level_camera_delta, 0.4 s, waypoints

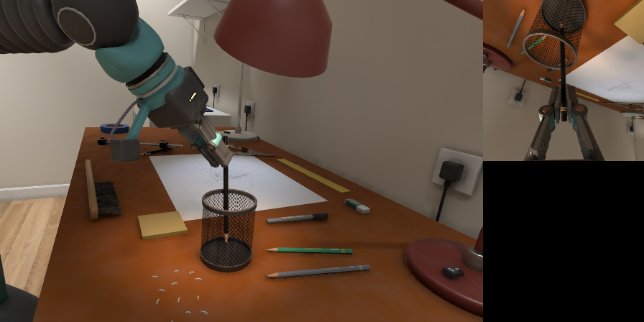R -26 117 422, 54 73 41, -77 24 59, 7. Camera 273, 2 28 96, 100 -7 0

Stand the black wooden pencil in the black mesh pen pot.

R500512499500500500493
